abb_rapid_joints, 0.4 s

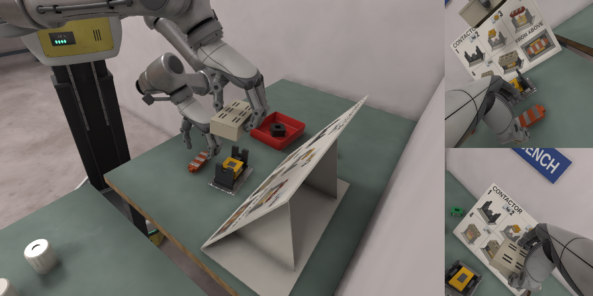R joints 96 8 -61 32 -107 62 -165, 777 181 251, 0 0 -100, 87 48 0, 51, tips 13 15 134, 25 83 136, 6 83 135, -11 84 131. L joints 37 33 -46 117 14 -109 84, 613 182 56, 0 0 -100, -88 -47 0, 58, tips 13 -14 134, 26 -87 135, 7 -88 135, -11 -44 71. Torso joints 740. Camera 1140 -105 515, -66 46 -60, 55 84 4
T_ROB_R: MoveAbsJ [95.8,8.0,-61.0,32.0,-107.1,62.0,-165.2], vmax, fine, tool0;
T_ROB_R: g_MoveTo 51.4;
T_ROB_R: Set_thumb [12.8,15.4,133.9];
T_ROB_R: Set_index [25.3,82.8,135.6];
T_ROB_R: Set_middle [6.4,83.1,135.1];
T_ROB_R: Set_ring [-10.6,83.6,130.9];
T_ROB_L: MoveAbsJ [36.8,33.1,-46.3,116.9,13.7,-109.3,83.7], vmax, fine, tool0;
T_ROB_L: g_MoveTo 57.8;
T_ROB_L: Set_thumb [12.5,-13.6,133.8];
T_ROB_L: Set_index [25.9,-87.3,135.3];
T_ROB_L: Set_middle [6.9,-87.8,135.0];
T_ROB_L: Set_ring [-11.0,-43.8,70.9];
Set_torso [740.0];

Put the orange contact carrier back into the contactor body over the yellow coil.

T_ROB_R: MoveAbsJ [95.8,8.1,-61.0,32.1,-107.1,62.0,-165.2], vmax, fine, tool0;
T_ROB_R: g_MoveTo 36.3;
T_ROB_R: Set_thumb [14.8,54.4,122.9];
T_ROB_R: Set_index [23.3,63.9,131.7];
T_ROB_R: Set_middle [5.7,68.3,130.3];
T_ROB_R: Set_ring [-10.5,78.6,130.1];
T_ROB_L: MoveAbsJ [35.0,33.3,-49.3,114.2,11.2,-105.1,85.0], vmax, fine, tool0;
T_ROB_L: g_MoveTo 32.0;
T_ROB_L: Set_thumb [15.1,-27.9,133.9];
T_ROB_L: Set_index [25.9,-72.7,135.4];
T_ROB_L: Set_middle [6.8,-73.7,135.0];
T_ROB_L: Set_ring [-11.0,-43.6,70.3];
